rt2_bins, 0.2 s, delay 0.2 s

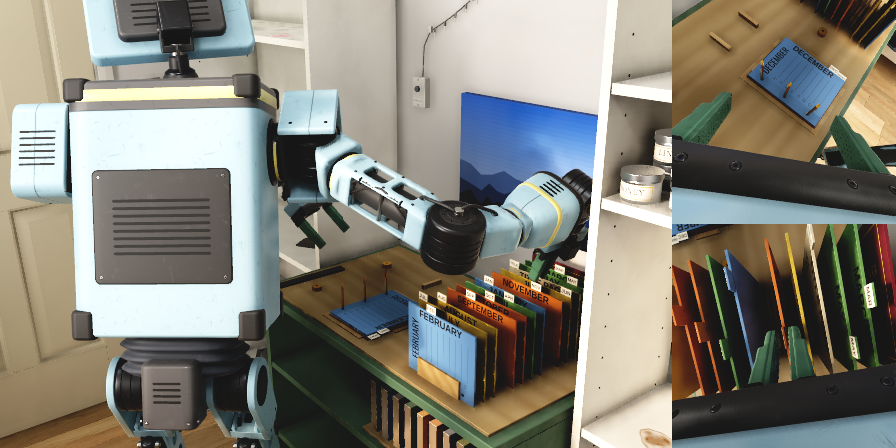R 80 -687 195, 32 26 -91, 63 -78 0, 12. L 356 -246 177, -30 -65 -70, -91 41 1, 110. Base. Camera -1315 -407 817, 94 8 -34, 8 -100 -4

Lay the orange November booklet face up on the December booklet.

0 128 128 107 128 128 128 227 128 128 128 128 128 128 0 128 128 128
